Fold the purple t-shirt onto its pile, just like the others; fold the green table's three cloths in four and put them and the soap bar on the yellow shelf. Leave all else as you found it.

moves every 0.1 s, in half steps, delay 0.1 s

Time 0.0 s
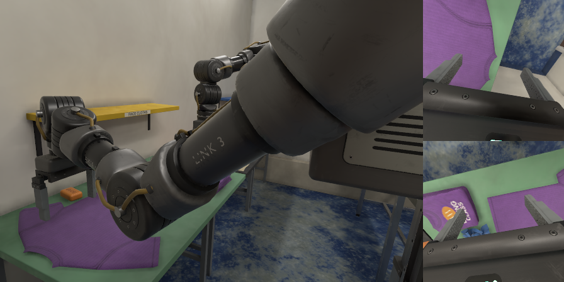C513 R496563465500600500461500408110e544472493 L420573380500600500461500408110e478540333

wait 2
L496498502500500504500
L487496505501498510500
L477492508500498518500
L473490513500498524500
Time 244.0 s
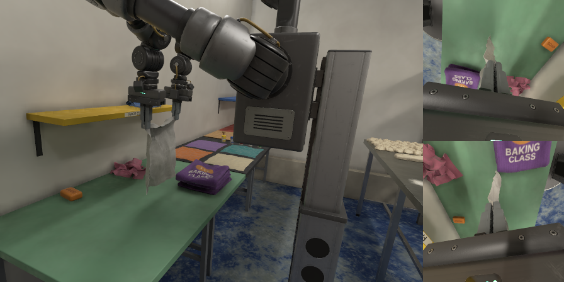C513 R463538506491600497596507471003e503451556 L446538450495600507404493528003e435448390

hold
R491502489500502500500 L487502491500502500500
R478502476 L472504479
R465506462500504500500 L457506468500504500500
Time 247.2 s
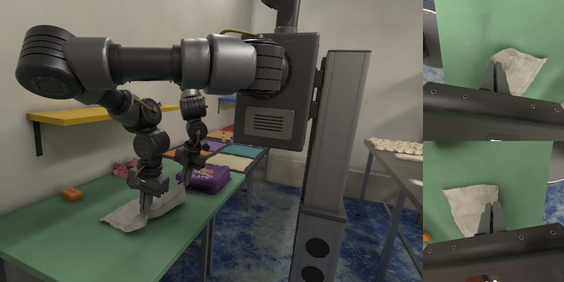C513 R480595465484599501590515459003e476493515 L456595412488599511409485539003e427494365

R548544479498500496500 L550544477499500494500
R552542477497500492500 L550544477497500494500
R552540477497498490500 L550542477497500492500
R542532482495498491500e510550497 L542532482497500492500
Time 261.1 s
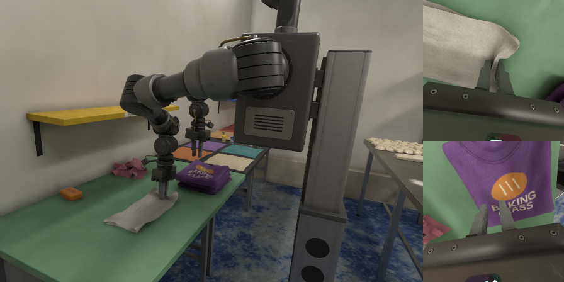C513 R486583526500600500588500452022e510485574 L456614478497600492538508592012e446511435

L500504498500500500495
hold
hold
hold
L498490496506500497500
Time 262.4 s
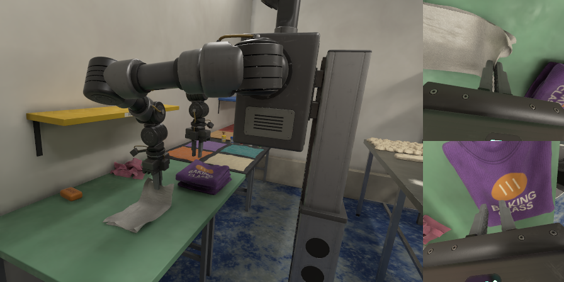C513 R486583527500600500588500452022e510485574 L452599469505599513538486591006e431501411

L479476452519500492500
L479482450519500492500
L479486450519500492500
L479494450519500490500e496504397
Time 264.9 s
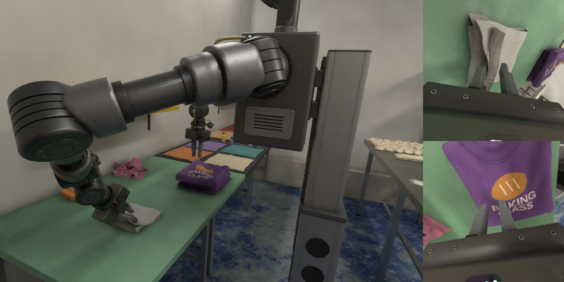C513 R486583526500600500588500452022e510485574 L436609433526574562529433569024e437517344

hold
hold
hold
L495496489
L490492477
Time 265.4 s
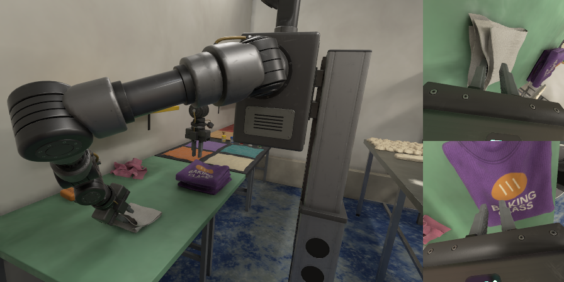C513 R486583526500600500588500452022e510485574 L436609433526574562529433569024e437517344

L485484464498500502500
L484476460492500503500
L484468460483500506500
L485466466479500508500e491452493
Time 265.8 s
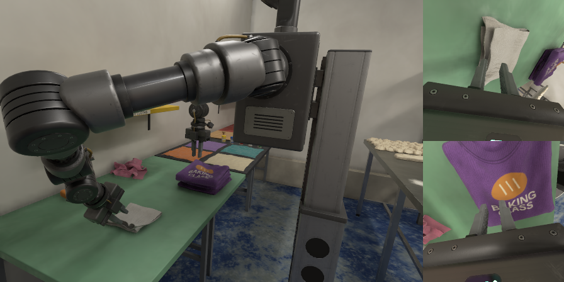C513 R486583526500600500588500452022e510485574 L433606425524577559530437571024e437513340

L492478481485500507500e492466499
hold
hold
hold
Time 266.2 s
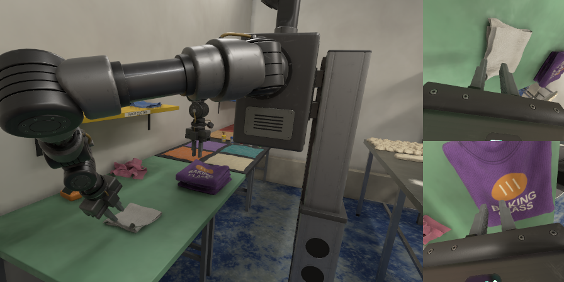C513 R486583527500600500588500452022e510485574 L432602422521583552532444576024e436506339

L502496502487500505528
L504490504475500510500
L505486511471500513500
L507490513471500513500
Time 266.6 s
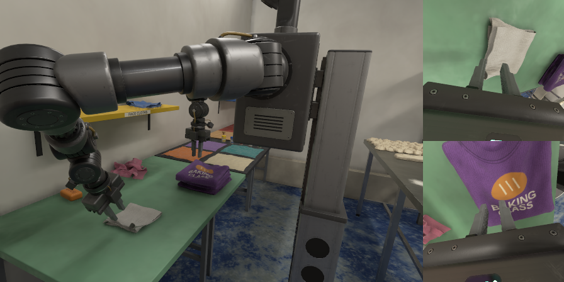C513 R486583526500600500588500452022e510485574 L432601422518589542534454582035e434504342

L507494513471500513500
L505498513469500513500
L507506513469500511500
L509512515471500511500
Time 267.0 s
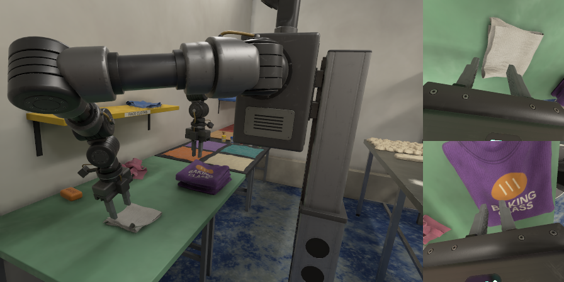C513 R486583526500600500588500452022e510485574 L433600425509597522537476590052e429500355

L507516513477500510500
L505514509483500508500
L504508504489500505500
hold
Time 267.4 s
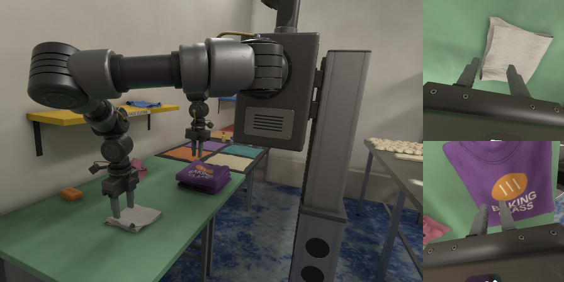C513 R486583527500600500588500452022e510485574 L434603427503600507538492592052e426500370

hold
L500500500
hold
L500516500
L502542500498500500500e502524516
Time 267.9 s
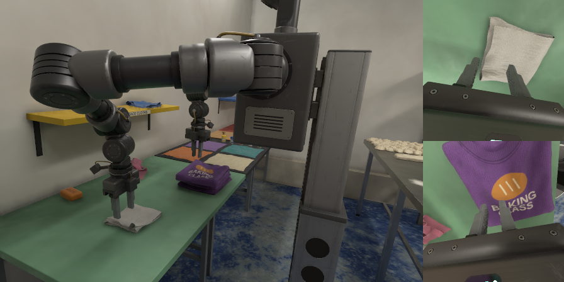C513 R486583526500600500588500452022e510485574 L434603427502600506538493592052e426500372

L502546498
L500526500
hold
hold
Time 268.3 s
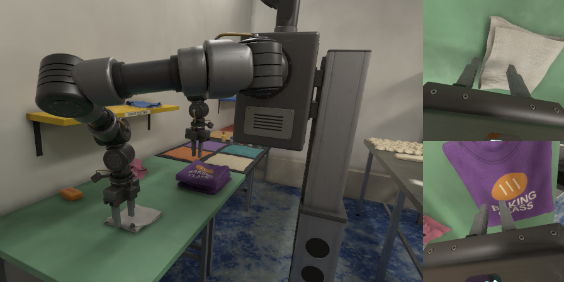C513 R486584527500600500588500452022e510485574 L435610427503600505538494592052e427504375

hold
hold
L500510500
L500520500
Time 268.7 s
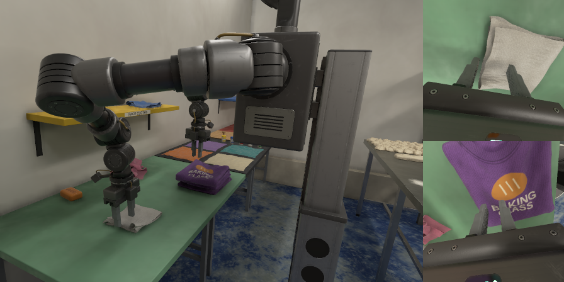C513 R486583526500600500588500452022e510485574 L435610427502600505538494592052e427504375

L502522500
L502516500
L500510500
L500508500
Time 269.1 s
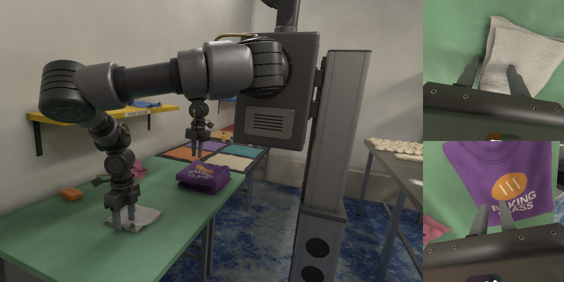C513 R486583526500600500588500452022e510485574 L435614427502600505538494592052e427507375

hold
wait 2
L502504502500500500492
L504504504502500500500
L503504506
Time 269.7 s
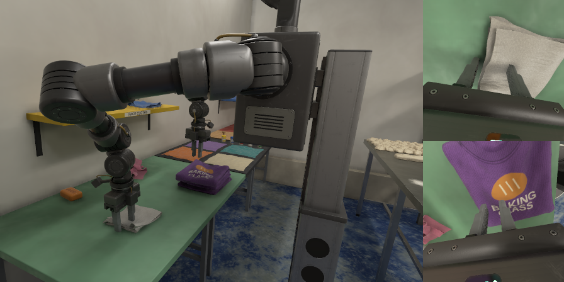C513 R487583526500600500588500452022e510485574 L435614427502600505538495592052e427507376

hold
L502504500500500498497
hold
hold
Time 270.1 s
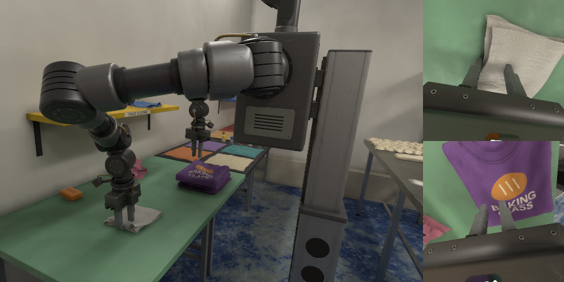C513 R487583526500600500588500452022e510485574 L435614428502600506539493592042e427508376

hold
hold
L502504504502500500493
L503504506502500498500
L504504504502500498500
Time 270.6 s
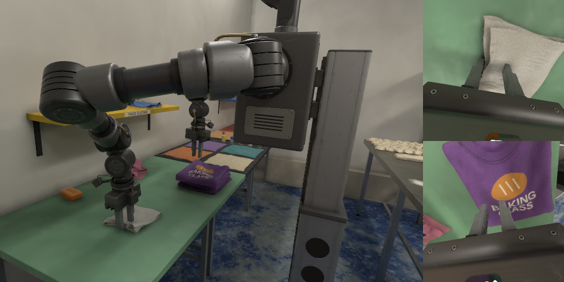C513 R487583526500600500588500452022e510485574 L435614429502600507539493592035e427508375

hold
hold
L503504508504500498490
L505504511506500497500
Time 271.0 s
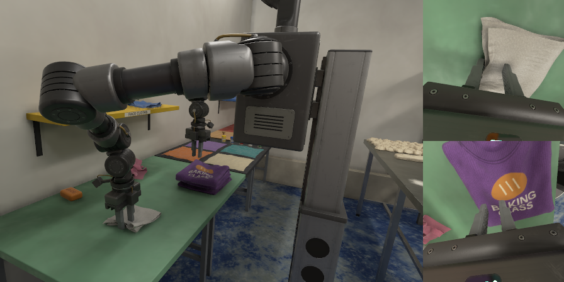C513 R486583526500600500588500452022e510485574 L435614429503600507539492592035e427508375

L503504506
hold
hold
hold
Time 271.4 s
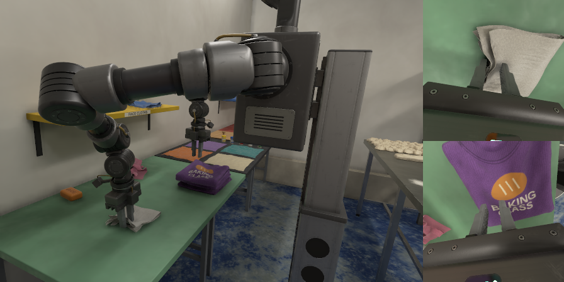C513 R486583526500600500588500452022e510485574 L436614430504599510538489592026e427508374

hold
L505504509506500499490
L507504513508500497500
hold
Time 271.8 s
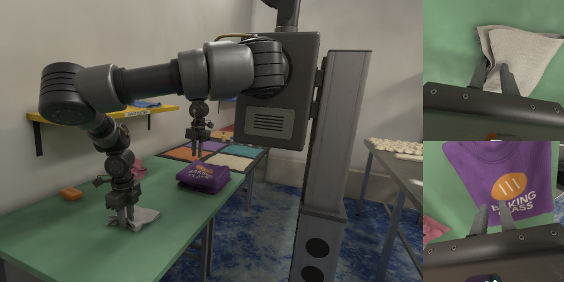C513 R487583526500600500588500452022e510485574 L436614430504599510538489592027e428508374

hold
L502504502500500500497
hold
hold
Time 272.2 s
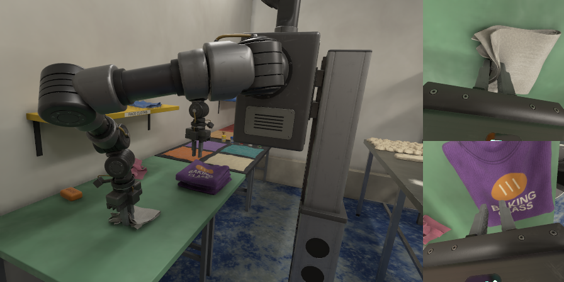C513 R487583527500600500588500452022e510485574 L436614432505599513538486591015e428509373

hold
hold
L502504502500500500493
L504504504500500500493
L502506502500500500495
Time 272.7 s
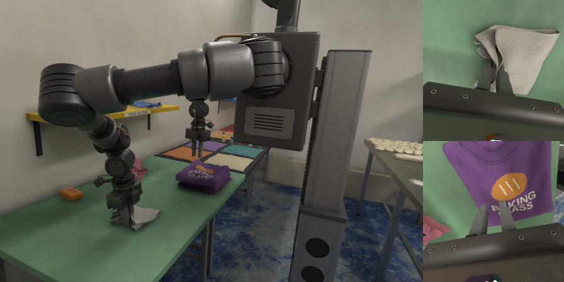C513 R487583526500600500588500452022e510485574 L436614432505599513539486591009e428509374

L502506500500500500495
hold
hold
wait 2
L502488502494500501500
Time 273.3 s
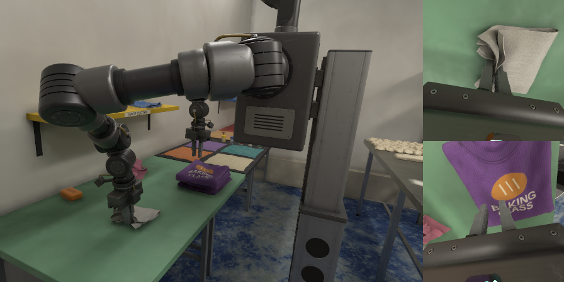C513 R487583526500600500588500452022e510485574 L437614432505599513539486591006e428509374

L503466506490500503500
L507446515487500505500
L510432523487500505500e491442551
L511424527487502505500e494438560
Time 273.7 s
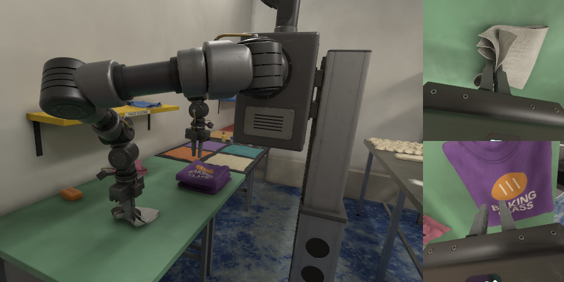C513 R486583526500600500588500452022e510485574 L437608434503600508539491592004e427504378

L511426527487504505490
L510432525493514505500
L506434521497524506500
L502430518499532506500
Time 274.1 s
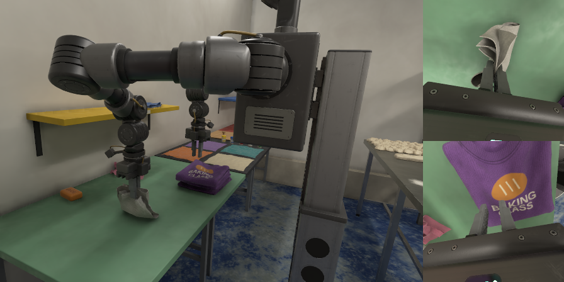C513 R486583527500600500588500452022e510485574 L440593439499600501543499590004e426492388

L500426518501534506500
L500424518501534506500
L498426518501532506500
L496434518499532506500
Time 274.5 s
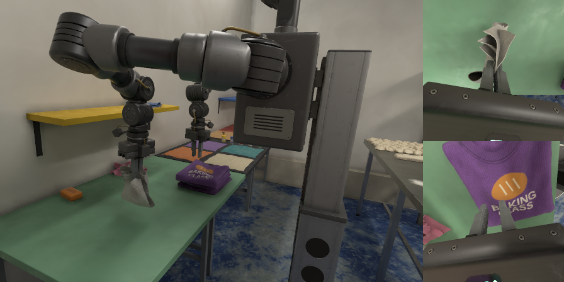C513 R486583526500600500588500452022e510485574 L440578443495600502563502578004e426481391

L494444516499532506500e511446511
L494446516497534508500
L494442518497534508500
L492438519497534508500
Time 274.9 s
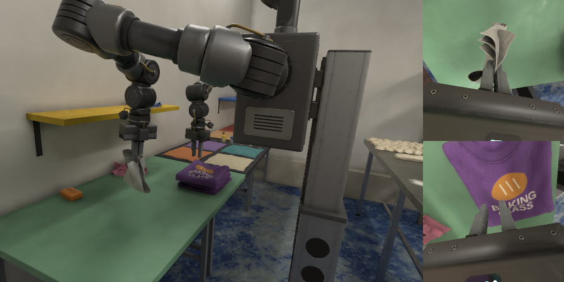C513 R486583526500600500588500452022e510485574 L439565446491600503579506561004e428469393

L490436519497534506500
L490436521499534506500
L490436523499534506500
L488436523497534508500
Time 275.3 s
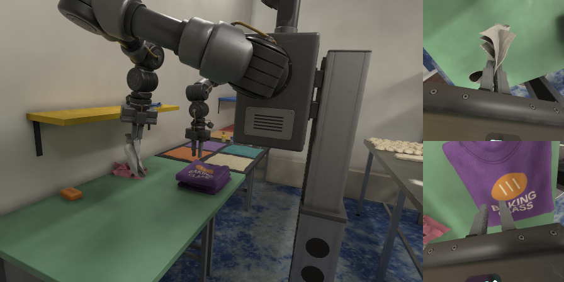C513 R486583527500600500588500452022e510485574 L437552451487599504591511540004e431459394

L488438521497534508500e525440506
L488440523497534508500e531432507
L488440523497534508500e530442505
L485436527497534508500e527454507
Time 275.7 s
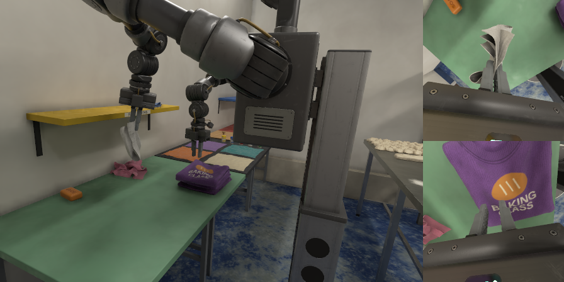C513 R486583527500600500588500452022e510485574 L434539455483598506597516516004e437447395

L479432530497532508500e529456511
L477432532495532510500
L477432534495532512500
L477436534497532512500
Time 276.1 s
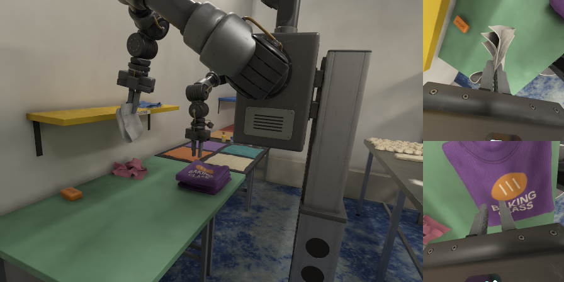C513 R486583526500600500588500452022e510485574 L430525461479597508597522492004e443438397

L475440534497532510500
L477454526497528508500
L482470520497520506500
L491484511498510504500
